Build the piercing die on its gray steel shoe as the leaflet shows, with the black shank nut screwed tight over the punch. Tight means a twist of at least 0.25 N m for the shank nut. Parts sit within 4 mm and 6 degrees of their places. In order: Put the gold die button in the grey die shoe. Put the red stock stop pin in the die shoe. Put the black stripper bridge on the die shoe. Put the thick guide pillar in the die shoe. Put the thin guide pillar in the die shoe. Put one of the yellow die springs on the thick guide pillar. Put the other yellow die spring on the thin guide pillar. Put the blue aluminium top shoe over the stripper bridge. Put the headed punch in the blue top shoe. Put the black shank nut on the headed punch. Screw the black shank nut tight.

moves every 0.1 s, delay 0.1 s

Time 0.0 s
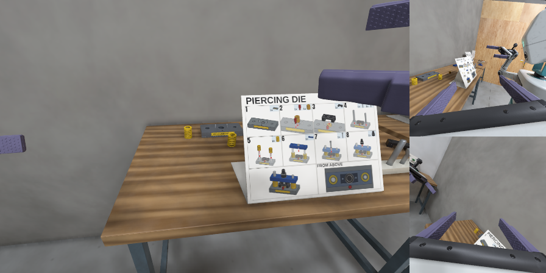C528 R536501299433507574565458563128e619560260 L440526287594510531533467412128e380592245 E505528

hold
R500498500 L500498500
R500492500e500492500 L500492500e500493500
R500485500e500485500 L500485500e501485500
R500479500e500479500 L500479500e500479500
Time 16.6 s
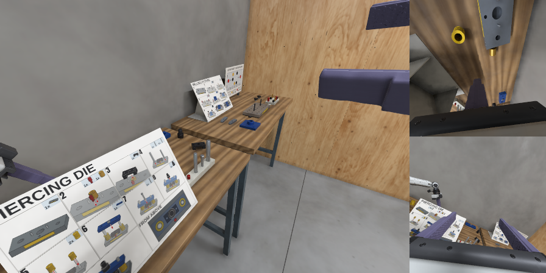C528 R536501299433507574565458563128e619560260 L384595351531584545424493564000e364555246 E505528

L480513514500500500540
L473519519500500500540
L470522520500500500540
L474526517500500500523
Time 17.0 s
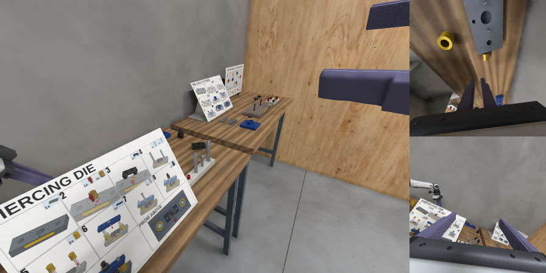C528 R536501299433507574565458563128e619560260 L372604359532583545424494565042e369561255 E505528

L479529514
L485527509
L491523505
L496514502
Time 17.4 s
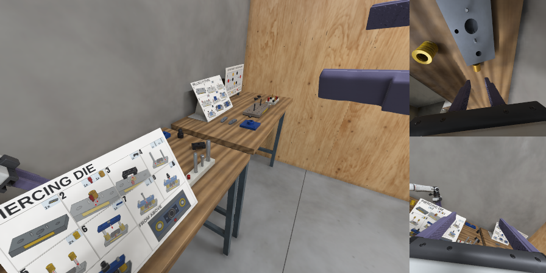C528 R536501299433507574565458563128e619560260 L367614362532583545424494565042e373565262 E505528

hold
hold
hold
L499509501
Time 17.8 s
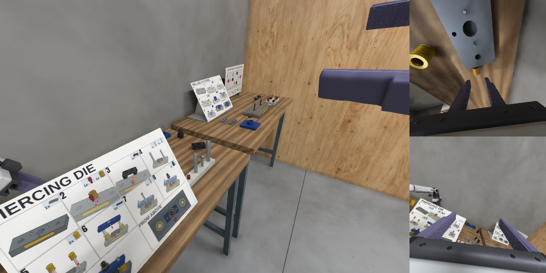C528 R536501299433507574565458563128e619560260 L367615362531584545424493565042e373565262 E505528

L499519502
L500522501
L500519500
L500515500
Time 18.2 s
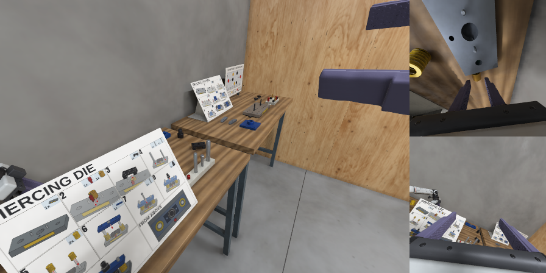C528 R536501299433507574565458563128e619560260 L366623362531584545424493564042e374568262 E505528

L500512500
L500506500
L500502500
hold
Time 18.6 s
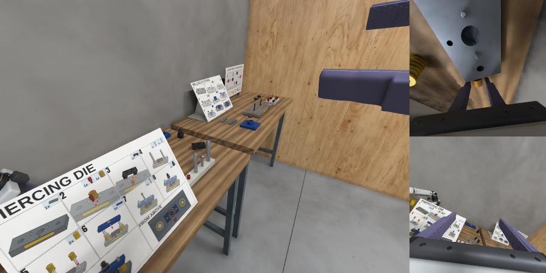C528 R536501299433507574565458563128e619560260 L366626362531584545424493564042e375569263 E505528

hold
L500500500500500500460
L500500500500500500460
L500500500500500500460
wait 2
L500500500500500500473
hold
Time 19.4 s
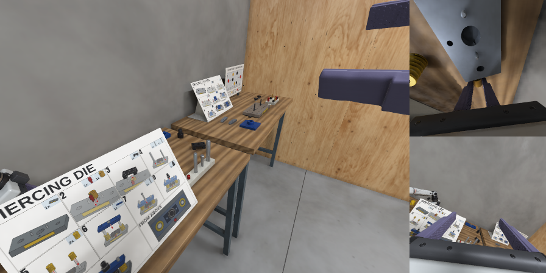C528 R536501299433507574565458563128e619560260 L366626362531584545424493565027e375569263 E505528

hold
L502498502
L507494505
L513493506499500499500
L518495504498500497500
L519498502497500497500
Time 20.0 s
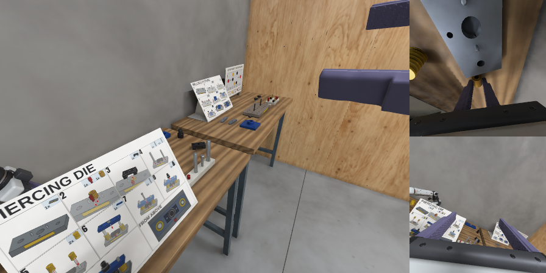C528 R536501299433507574565458563128e619560260 L370625364532584544424495564027e376569264 E505528

L516501502497500497500
L512503501
L506505501
L502504500500500499500
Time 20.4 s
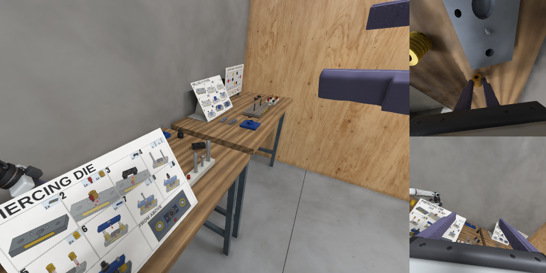C528 R536501299433507574565458563128e619560260 L377626365535584542424499564027e377570265 E505528

hold
hold
L500500500500500500511
hold
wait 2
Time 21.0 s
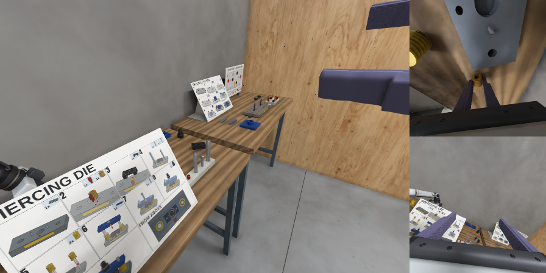C528 R536501299433507574565458563128e619560260 L377626365535584542424500564027e377570266 E505528

hold
L500500500
hold
L497501497501500500500
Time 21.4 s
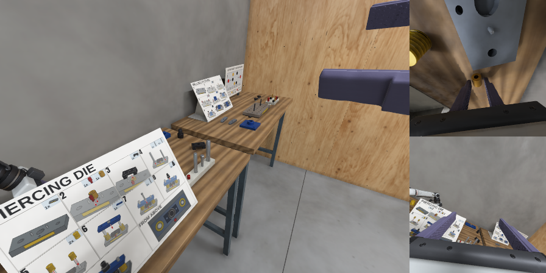C528 R536501299433507574565458563128e619560260 L377626365535584542424500564038e377570266 E505528

L495501493502500499500
L493501491502500498500
L493501492502500498500
L495502494
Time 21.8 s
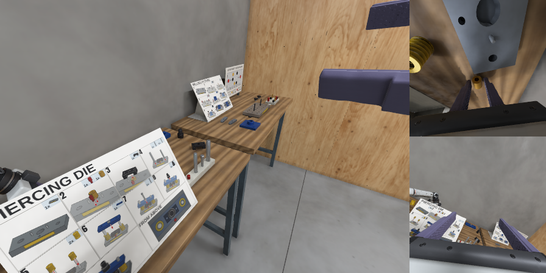C528 R536501299433507574565458563128e619560260 L375627362537582544424500564038e375571261 E505528

L496502496501500499500
L498501498
hold
hold
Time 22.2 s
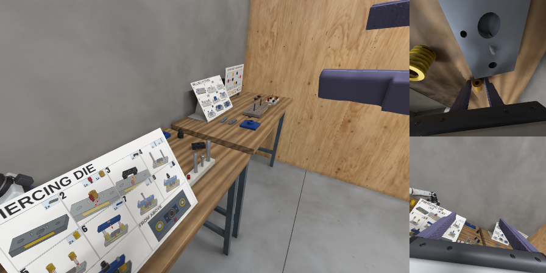C528 R536501299433507574565458563128e619560260 L373627361538581545424500564038e374571260 E505528

hold
L500500500500500500462
hold
hold
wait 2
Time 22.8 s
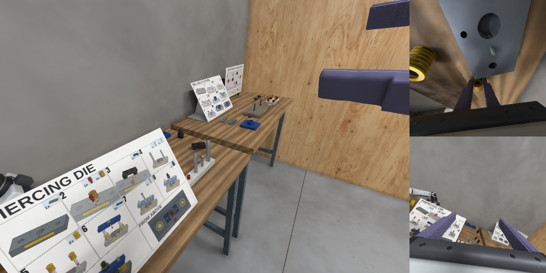C528 R536501299433507574565458563128e619560260 L373627361538581545424500564027e374571260 E505528

hold
L500496500
L500490500
L500485500
L501485500
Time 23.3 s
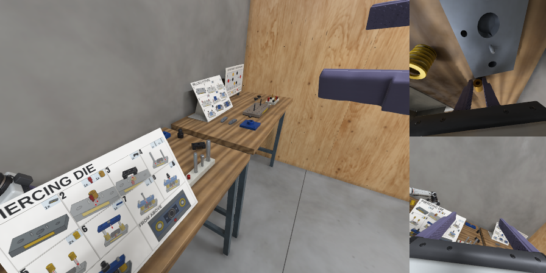C528 R536501299433507574565458563128e619560260 L373625360538581545424500564027e373570260 E505528

L499484499501502501500
L498481498503506502500
L497481497506510503500
L495485495507513505500
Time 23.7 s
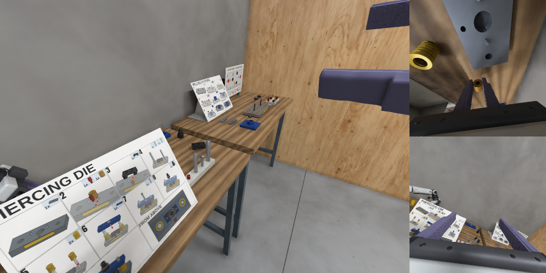C528 R536501299433507574565458563128e619560260 L373616360539580545429495570027e372567259 E505528

L494489494508514506500
L493491495509515507500
L494493495509515507500
L494494494509514507500
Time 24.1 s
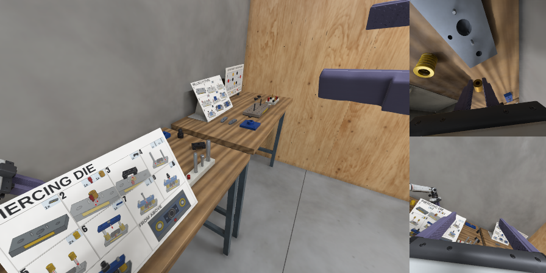C528 R536501299433507574565458563128e619560260 L370613358541579546446480582027e370565257 E505528

L494495494509514507500
L494495495509514507500
L493495495509514507500
L493496494510514507500
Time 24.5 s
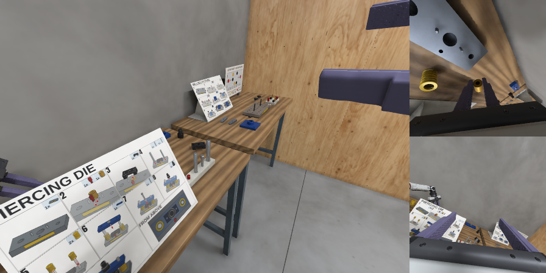C528 R536501299433507574565458563128e619560260 L367610355543577548467464587027e369564254 E505528

L493497494510514507500
L494496495510514508500
L494497495510514508500
L493497495510513508500
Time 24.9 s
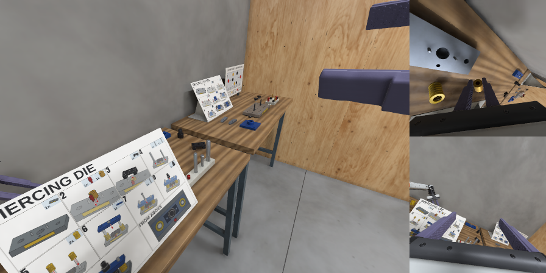C528 R536501299433507574565458563128e619560260 L364609353545574550494446584027e368564252 E505528

L493497494510513508500
L493496495510513508500
L493498495510513508500e500503498
L493498495510513508500
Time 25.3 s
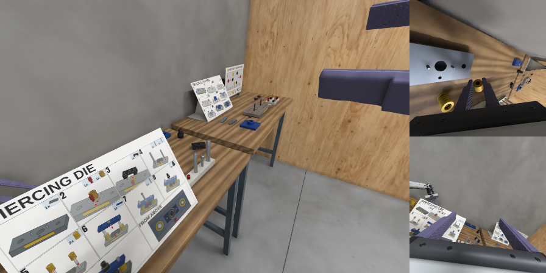C528 R536501299433507574565458563128e619560260 L361608350546572553517435574027e367564250 E505528

L494498495510513509500
L493497495511512509500
L493497495511512509500
L493498495510512509500
